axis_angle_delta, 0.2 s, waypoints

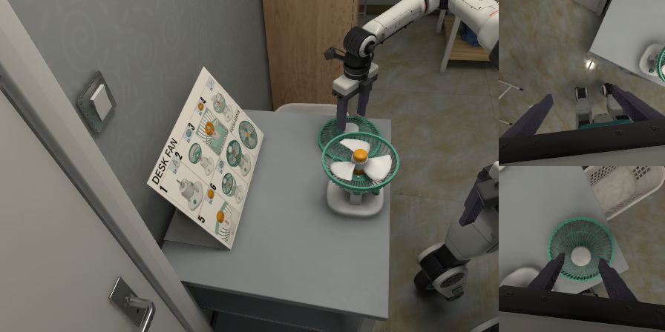R 280 -478 89, 0 0 -100, -94 -34 0, 74. L 361 94 326, 0 0 -100, 0 -100 0, 128. Base. Camera 754 259 926, -13 -63 -76, -94 33 -12

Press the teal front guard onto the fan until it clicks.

right position: 0.0 0.0 0.1; rotation: -0.01 -0.04 -1.00 0.2
left position: 0.0 0.0 0.0
base: 0.0 0.0 0.0
